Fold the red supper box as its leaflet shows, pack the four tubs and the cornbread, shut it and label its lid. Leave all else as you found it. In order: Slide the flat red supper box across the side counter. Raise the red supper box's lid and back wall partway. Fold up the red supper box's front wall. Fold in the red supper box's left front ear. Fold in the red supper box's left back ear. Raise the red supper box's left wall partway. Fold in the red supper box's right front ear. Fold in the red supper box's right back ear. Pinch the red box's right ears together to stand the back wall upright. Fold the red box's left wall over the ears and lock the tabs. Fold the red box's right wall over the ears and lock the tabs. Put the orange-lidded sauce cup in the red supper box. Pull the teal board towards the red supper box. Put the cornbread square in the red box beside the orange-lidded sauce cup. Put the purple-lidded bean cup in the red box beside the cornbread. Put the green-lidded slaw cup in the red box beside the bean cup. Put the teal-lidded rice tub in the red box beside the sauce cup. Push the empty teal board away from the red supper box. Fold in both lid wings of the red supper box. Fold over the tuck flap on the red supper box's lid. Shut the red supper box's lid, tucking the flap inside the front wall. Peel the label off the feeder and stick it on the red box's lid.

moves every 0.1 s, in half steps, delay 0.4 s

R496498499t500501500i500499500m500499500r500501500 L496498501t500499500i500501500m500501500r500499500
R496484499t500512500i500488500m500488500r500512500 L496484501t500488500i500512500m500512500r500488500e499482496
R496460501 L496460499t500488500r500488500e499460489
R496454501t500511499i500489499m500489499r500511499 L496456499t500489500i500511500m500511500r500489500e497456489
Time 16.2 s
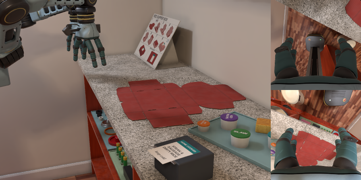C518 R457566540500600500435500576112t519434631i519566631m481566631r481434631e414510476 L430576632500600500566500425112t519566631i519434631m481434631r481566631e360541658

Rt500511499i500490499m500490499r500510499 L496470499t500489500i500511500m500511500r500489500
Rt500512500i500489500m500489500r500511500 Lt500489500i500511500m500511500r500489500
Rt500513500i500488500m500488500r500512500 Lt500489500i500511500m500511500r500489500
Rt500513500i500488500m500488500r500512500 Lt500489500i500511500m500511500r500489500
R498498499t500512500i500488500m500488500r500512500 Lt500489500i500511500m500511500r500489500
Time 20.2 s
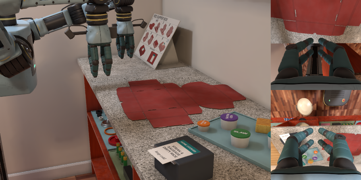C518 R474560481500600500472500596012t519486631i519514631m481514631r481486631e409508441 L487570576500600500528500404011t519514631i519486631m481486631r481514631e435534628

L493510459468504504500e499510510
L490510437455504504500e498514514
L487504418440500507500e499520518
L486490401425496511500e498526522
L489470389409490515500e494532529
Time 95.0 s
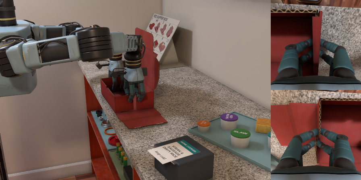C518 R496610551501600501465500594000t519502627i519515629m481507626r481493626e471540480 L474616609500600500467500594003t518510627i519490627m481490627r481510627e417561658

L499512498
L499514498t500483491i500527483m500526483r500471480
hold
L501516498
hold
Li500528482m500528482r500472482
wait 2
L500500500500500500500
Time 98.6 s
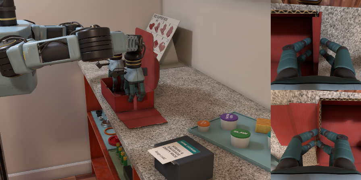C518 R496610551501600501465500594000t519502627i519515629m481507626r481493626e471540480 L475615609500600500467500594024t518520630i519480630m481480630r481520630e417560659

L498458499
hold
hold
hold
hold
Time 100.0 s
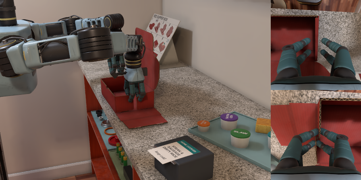C518 R496610551501600501465500594000t519502627i519515629m481507626r481493626e471540480 L475597608500600500467500594027t518522631i519478631m481478631r481521631e418553658

L499508502t500494500i500505500m500505500r500495500
L500510500t500495500i500505500m500505500r500495500
L500510500500502500500t500494500i500505500m500505500r500495500
L500512500t500494500i500505500m500505500r500495500
L498512499t500494500i500505500m500505500r500495500
L498512499t500495500i500505500m500505500r500495500
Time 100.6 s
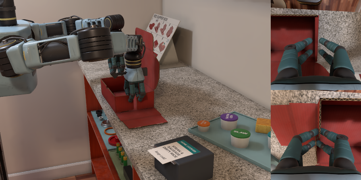C518 R496610551501600501465500594000t519502627i519515629m481507626r481493626e471540480 L475598608500600500467500594015t518515631i519484631m481484631r481516631e418554658

L498512499i500505500m500505500r500495500
L498514499i500505500m500505500r500495500
L498518499t500494497i500509496m500508496r500492496
Lr500493496
Lt500495498
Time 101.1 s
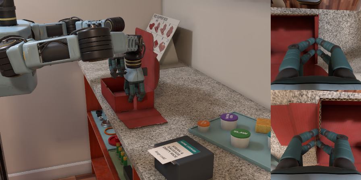C518 R496610551501600501465500594000t519502627i519515629m481507626r481493626e471540480 L475600609500600500468500595000t518506631i519491631m481491631r481509631e418555658

Lm500506497
hold
hold
Rt500502499i500491497m500493497r500507497 L497492495501506498500t500498499i500504498m500504498r500498499
Rt500501500i500501500m500499500r500499500 L494470490501516498500t501500500i500501500m500501500r500500501e505480497
Rt500498500i500502500m500502500r500498500 L488464476500542500500t500504500i500497500m500497500r500503500
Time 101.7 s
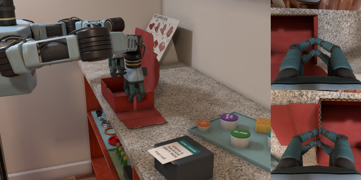C518 R496610551501600501465500594000t519502627i519515629m481507626r481493626e471540480 L475601609500600500468500595000t518504630i519493631m481493630r481505630e418555658

Rt500497499i500504500m500504500r500496500 L481470464500568500500t500512500i500490500m500490500r500511500
Rt500483501i500511501m500513502r500488502 L475484456500584500500t500512500m500490500r500511500
R498494499t500471503i500525502m500529504r500472504 L475490454500588500500t500509501
R498464499t500469503i500523502m500527504r500474504 L473494455500590500500
R499430498502500501500t500479502i500513501m500517502r500483502 L475496456500590500500r500502501
R499408481513500506500t500489501i500502500m500507501 L473496455500590500500i500499500e516498486
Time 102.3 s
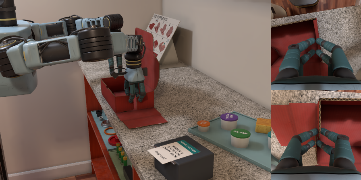C518 R496610551500600501465500594002t519499627i519517629m481509626r481490627e471541480 L473596605500600500490500600004t518510630i519489631m481490630r481509630e419553657

R500406461528502510500m500503500r500497500 L473496453500590500500e517496484
R505418429551502520500 L475496454499590502500e517496482
R512434402567502527500t500499500 L475504454499586502500e515504483
R524458382571502528500 L481524464500568500500e512510485
R537482373562504523500 L486548475500546500500
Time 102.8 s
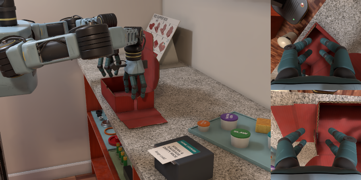C518 R497600551500600503465497594059t519464631i519540631m481536631r481464631e470538477 L468595595500600500557500582020t519518631i519482631m481482631r481518631e422553654

R551510379539502515500e453536437 L492564490
R560530394521502508500 L496566499500508500500
R544528431 L497548503498502499500
hold
R503504490
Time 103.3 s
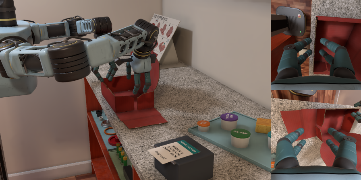C518 R500587530484587547471451582060t519462631i519538631m481538631r481462631e457546449 L464598586500600500593500536021t519518631i519482631m481482631r481518631e424554651

hold
R498500501498500499500 L498498501
R498500501
hold
hold
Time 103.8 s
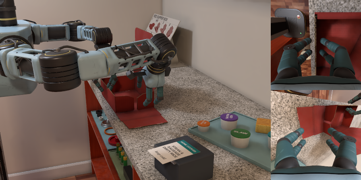C518 R508591516481581555474442577060t519462631i519538631m481538631r481462631e453548445 L463608586500600500595500532021t519518631i519482631m481482631r481518631e424558651

R497498503 L497498503
hold
hold
R498500501
hold
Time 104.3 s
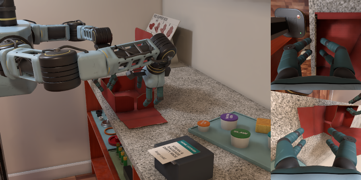C518 R508591516481582554474443578060t519462631i519538631m481538631r481462631e453548445 L463608586500600500595500532021t519518631i519482631m481482631r481518631e424558651

hold
Lt500494500i500505500m500504501r500494500
hold
Lt500494500i500505500m500504500r500494500
Lt500494500i500505500m500506500r500494500
Lt500494500i500505500m500506500r500494500
Lt500494500i500505500m500505500r500494500
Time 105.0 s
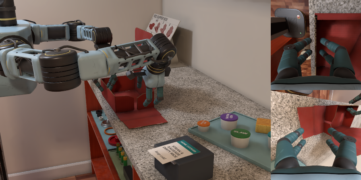C518 R508591516482582554474443578060t519462631i519538631m481538631r481462631e454548445 L463607586500600500595500532019t519517631i519482631m481483631r481517631e424558652

Lt500495500i500505500m500506500r500494500
L498500501t500499500i500503500m500506500r500498500
Lt500490494i500515492m500516492r500484491
Lt500480488i500529481m500529481r500470480
Lt500473482i500537471m500537470r500462469
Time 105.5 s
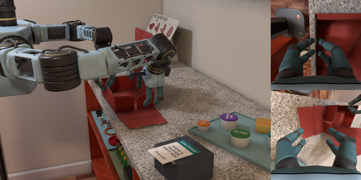C518 R508591516482582554474443578060t519462631i519538631m481538631r481462631e454548445 L463607586500600500595500532001t519507632i519490631m481490631r481508632e424558652

Lt500475483
hold
hold
hold
L498500501
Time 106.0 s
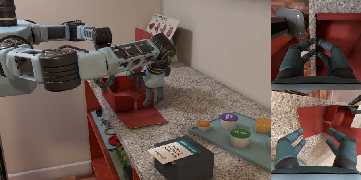C518 R508591516481582554474443578060t519462631i519538631m481538631r481462631e454548445 L463608586500600500595500532000t519505630i519493630m481493631r481505631e424558652

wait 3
R498506501 L497496503496500499500
R498516501 L496492507491500495500
R498522501 L495490509487500494500
R498526501 L495490511485500494500
R497542503500498500500 L493490511486500496500
R496560505 L494490509486500496500
R495572509 L496494507490500497500
R494570515
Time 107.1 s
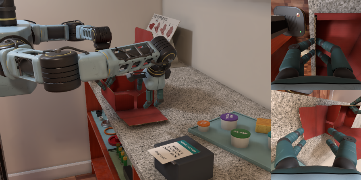C518 R508593516481582554474443578060t519462631i519538631m481538631r481462631e454549445 L463607587502600495595500532000t519505630i519493630m481493631r481505631e422558654

R488552528
R483530541e511502511
R478512552 L498498501
R477502554
R483498539
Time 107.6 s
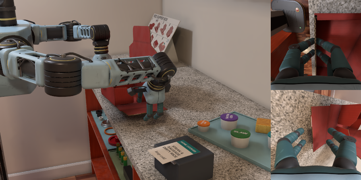C518 R508607517480582554473442577060t519462631i519538631m481538631r481462631e455553446 L463605588504599487595500532000t519505630i519493630m481493631r481505631e417559658

R490492520
R492466514 L499502498504500499500
R490436520 L500504494508500502500
R487416534 L500508492512500503500
R482414545e514470518 L500508492514500504500
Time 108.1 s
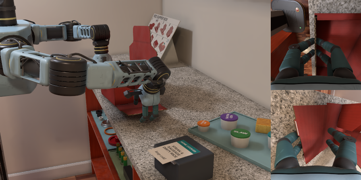C518 R505611527481582554473443577060t519462631i519538631m481538631r481462631e457553449 L463605588504599487595500532000t519505630i519493630m481493631r481505631e417559658

R478420556 L500508492515500504500t500476485m500536470
R474428564 L500508492514500504500
R472438573 L500506494510500503500
R470448579
R466462586e527478547 L498500499502500501500
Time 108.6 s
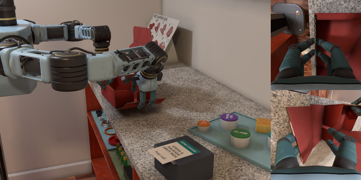C518 R503598533481582554473443577060t519462631i519538631m481538631r481462631e458550450 L463606587503600493595500532000t519505630i519493630m481493631r481505631e421559655

R467472584e525480546 L498500501
R475484560
Rt500501499
Rt500502499
R500500492
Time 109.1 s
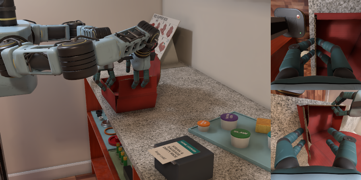C518 R497585549481582554473443578061t519461631i519538631m481538631r481461631e463544458 L463608586501600500595500532000t519505630i519493630m481493631r481505631e424558652

R514508456
R527518416
R537518386502500501500
R540510374504500501500t500500501e460516441
R540504370506500502500e460510448
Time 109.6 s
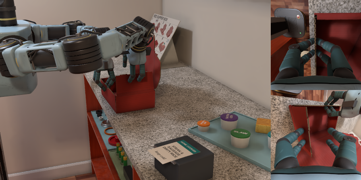C518 R494583557481582554473443577060t519462630i519538631m481538631r481461631e465542461 L463608586500600500595500532000t519505630i519493630m481493631r481505631e424558651

R539502372506500502500
R538514376506500502500
R536534381503500503500t500499500
R530560396503500503500
R523580417503500503500
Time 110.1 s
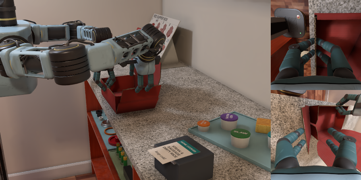C518 R502586533481580557474440576060t519462631i519538631m481538631r481462631e457546449 L463608586500600500595500532000t519505630i519493630m481493631r481505631e424558651

R510594457
R498594491500500500500e505518504
R494566509
R494530509
hold
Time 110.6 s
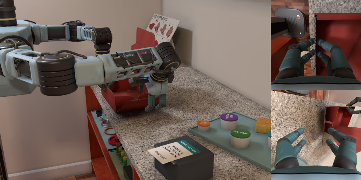C518 R510595508479577560475436573060t519462631i519538631m481538631r481462631e452551443 L463608586500600500595500532000t519505630i519493630m481493631r481505631e424558651

hold
hold
hold
hold
hold
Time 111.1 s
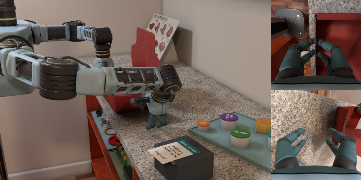C518 R510608507479577561475436572060t519462631i519538631m481538631r481462631e452554444 L464608586500600500595500532000t519505630i519493630m481493631r481505631e424558651

R498496501
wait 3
R488494528
R479488554
R472478573
R472470573 Lt500477486
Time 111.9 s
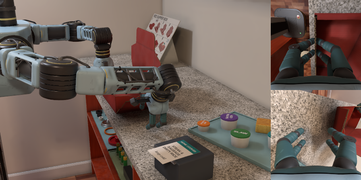C518 R510608507479577561475436573060t519462631i519538631m481538631r481462631e452554444 L463608586500600500595500532000t519505630i519493630m481493631r481505631e424558651

R473460569
R474454565
R474452565i500501500
R473458567e519484522
R472468573e519484522
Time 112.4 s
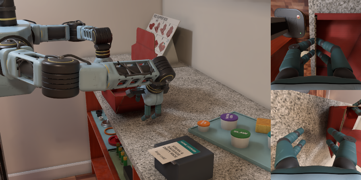C518 R506604520479577560475436573060t519462631i519538631m481538631r481462631e453553445 L463608586500600500595500532000t519505630i519493630m481493631r481505631e424558651

R471478575e522484527
R469490577
R469500577
R471514575
R472526571
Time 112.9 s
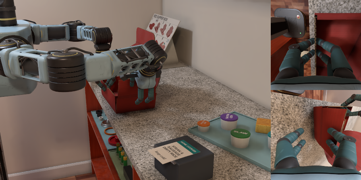C518 R501595535479577560475436573060t519462631i519538631m481538631r481462631e456550448 L463608586500600500595500532000t519505630i519493630m481493631r481505631e424558651

R477538556497500497500
R483542541489500495500i500503501
R488536528476500489500i500504501
R490526520464500486500e524472548
R492520514457500484500e525460559
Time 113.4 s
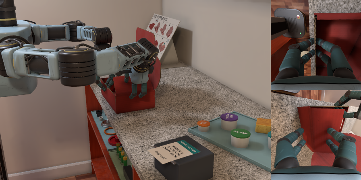C518 R495598552479577560475436573058t519462631i519536631m481538631r481462631e462549455 L463608586500600500595500533000t519505630i519493630m481493631r481505631e424558651

R493518511457500484500e522460558
R496512507470500488500m500501501e515476543
R497506503e508488525
hold
Ri500500499
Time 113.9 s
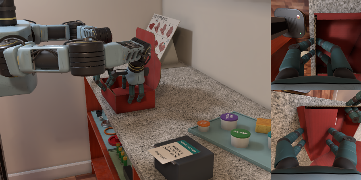C518 R493605557485590541470456585062t519461631i519540632m481538631r481462631e467546464 L463608586500600500595500533000t519505630i519493630m481493631r481505631e424558651

Ri500499499
hold
hold
Ri500499500
hold
hold
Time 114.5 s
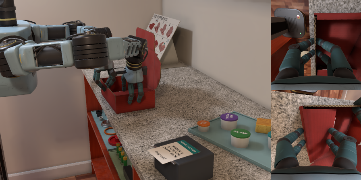C518 R493606557489594533469465589062t519461631i519539631m481538631r481462631e469543470 L463608586500600500595500533000t519505630i519493630m481493631r481505631e424558651

R498506501486500496500t500505500i500495500r500505500
R497512503474500491500
R496518505464500488500t500505500i500495500r500505500
R497520503462500486500t500504499i500493499m500492499r500507499 L498500499
R498520499464500486500t500505499i500492499m500490498r500508499
R499520496468500487500i500494500m500491499
R500520492479500492500m500495500
R501518488
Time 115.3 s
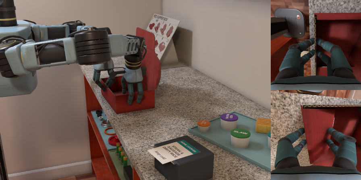C518 R493608557493598521468478592055t519465631i519536631m481538631r481465631e470541475 L463608586500600500595500533000t519505630i519493630m481493631r481505631e424558651

R502518486t500506499i500493499m500493499r500508499e500500500
R502516484t500506500m500493499
R504514486t500506500i500493499m500493499r500507499
R503508490t500505500i500493499m500494499r500506499
Rt500504500i500493500m500494500r500505500
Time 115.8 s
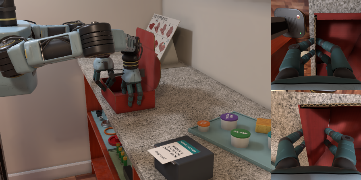C518 R493612556500600500467499594043t519470630i519529630m481530631r481472630e472539484 L463608586500600500595500533000t519505630i519493630m481493631r481505631e424558651

Rt500504500i500493500m500494500r500505500
Rt500505499i500492499m500493499r500506499
R499502498t500505499i500491498m500491498r500508498
R500506492t500505499i500490497m500490497r500509498
R499508489t500505499i500488497m500489497r500510497
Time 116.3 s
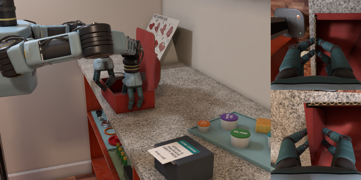C518 R494615554500600500467499594028t519478630i519522629m481523630r481481629e472539483 L463608586500600500595500533000t519505630i519493630m481493631r481505631e424558651

R501510490t500505498i500487496m500488496r500510497
R500510492498500499500i500486496m500487496r500510497
Rt500505498i500484495m500485495r500511496
R500510494t500506498i500483494m500484494r500512495
Ri500482494m500483494r500514495
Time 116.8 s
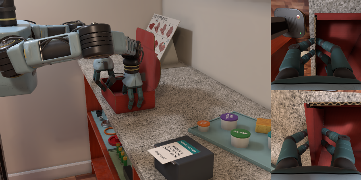C518 R494615553500600501467499594021t519483629i519521630m481521630r481484629e472539482 L463608586500600500595500532000t519505630i519493630m481493631r481505631e424558651

Rt500507498i500481493m500482493r500515494
Rt500508498i500480493m500481493r500516494 Lt500478486i500536471m500537469r500463469
Rt500509497i500478492m500479492r500517493
R500510494i500477491m500478491r500518492
Rt500510496i500476490m500477491r500519491
Rt500511496i500475490m500476491r500520491
Ri500477490m500478490r500521490
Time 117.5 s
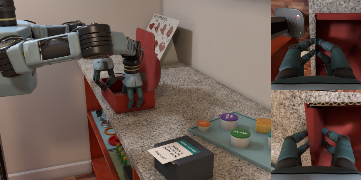C518 R494615553500600501467499594020t519484629i519520630m481520630r481484629e472539482 L463608586501600500595500532000t518505630i519493630m481493631r481505631e424558651

Rt500510496m500482492
Rt500512495i500482492m500483492r500522489
Rt500513495m500482492r500523489
R498500499t500513494i500480490m500481490r500524487
Rt500514494i500478488m500479489r500525486
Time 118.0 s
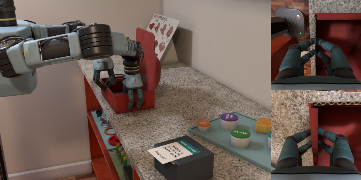C518 R495616552500600500467500594004t519489627i519509627m481510627r481490627e472539482 L463608586500600500595500533000t519505630i519493630m481493631r481505631e424558651

Ri500477487m500478487r500525485
Rt500515493i500476486m500477486r500526484
Rt500510496i500483492m500484492r500518491
Rt500502499i500496498m500496498r500504498
Rt500498500i500502500m500502500r500498500
Rt500497500i500503500m500503500r500497500
Rt500497500i500503500m500503500r500497500
hold
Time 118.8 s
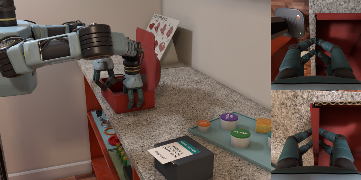C518 R495616552500600500467500594003t519490628i519510628m481510628r481491627e472539482 L463608586500600500595500533000t519505630i519493630m481493631r481505631e424558651

hold
Rt500498501i500502501m500502501r500498501
Rt500495502i500505502m500505502r500495502
Rt500494502i500506502m500506502r500494502
R498498499t500495502i500506502m500505502r500494502 Lt500478487
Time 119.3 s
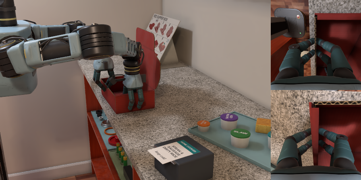C518 R495616552500600500467500594011t519486628i519514628m481514628r481487628e472539482 L463608586500600500595500533000t519505630i519493630m481493631r481505631e424558651

Rt500497501m500504501
R498490499t500498501r500497501
R498468501m500502501
R496442501
R496426499
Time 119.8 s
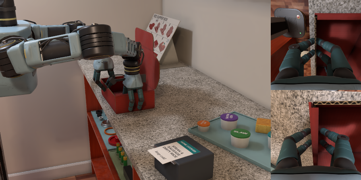C518 R495616552500600500467500594023t519480630i519519630m481519630r481481630e472539482 L463608586500600500595500532000t519505630i519493630m481493631r481505631e424558651

R496422499
R498426499e492470500
R498438499e492474500
R498464499
R498484499
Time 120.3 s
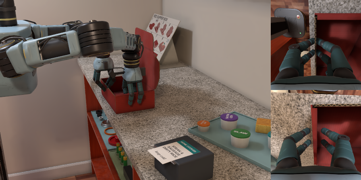C518 R494608552500600500467500594026t519478631i519521631m481522631r481479631e471536481 L463608586500600500595500532000t519505630i519493630m481493631r481505631e424558651

hold
hold
hold
hold
hold
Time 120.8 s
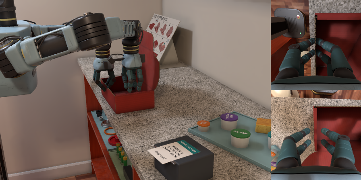C518 R494596552500600500467500594026t519478631i519521631m481522631r481479631e469532480 L463608586500600500595500532000t519505630i519493630m481493631r481505631e424558651

R498500499
R498502499
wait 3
R499502498t500505500i500496501m500495500r500504501
R499504498
R499506498t500505500i500496500m500495500r500505500
R498506499t500505500i500494500m500495500r500506500
R498508499t500505500i500494500m500495500r500506500
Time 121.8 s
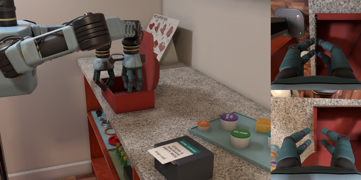C518 R494597552500600500467500594026t519478631i519521631m481522631r481479631e469532480 L463608586500600500595500532000t519505630i519493630m481493631r481505631e424558651

R498510499t500505500i500495500m500495500r500506500
R498512499t500505500i500494500m500495500r500506500
R496512499t500505500i500494500m500495500r500506500
R496512499t500505500i500494500m500495500r500506500
R498512499t500505500i500495500m500495500r500505500
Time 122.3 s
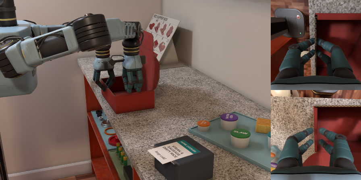C518 R495598552500600500467500594012t519486631i519514631m481515631r481486631e469532480 L463608586500600500595500532000t519505630i519493630m481493631r481505631e424558651

R498514499t500502500i500499500r500502500
R498516499t500505497i500491496m500492496r500509496
hold
Rr500508496
hold
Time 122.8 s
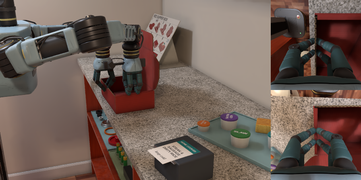C518 R494601552500600500467500594000t519493631i519508632m481508631r481493632e470533480 L463608586500600500595500532000t519505630i519493630m481493631r481505631e424558651

hold
R498484493t500502500i500496499m500497499r500503499 Lt500489495i500521488m500522487r500478487
R498456483500502500500t500501500i500501500m500499500r500500501e490480483 Lt500501500i500501500m500501500r500501500
R515442454502516499500t500498500i500502500m500502500r500498500e482478458 Lt500502500i500498500m500498500r500502500
R533446424504532499500t500488500i500512500m500511500r500488500e476486435 Lt500504500i500496500m500496500r500504500
R550468400507546498500t500488501m500510500e473502422 Lt500510500i500490500m500490500r500511500
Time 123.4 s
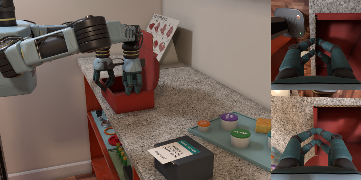C518 R494601552500600500467500594000t519495630i519506631m481507630r481495630e470534480 L463608586500600500595500532000t519505630i519493630m481493631r481505631e424558651

R560484386507554498500e470510419 L498494499t500523500i500478500m500479500r500523499
R566496379507558498500t500496500r500495500e469516423 L498466499t500518500i500484500m500483500r500519500
R568496380507560498500t500498500e469520431 L497436503500496500500m500490500r500511500
R566498379507560498500e469520440 L496422515494480500500t500502500
R566496379507560498500e472518451 L494424531489460503500
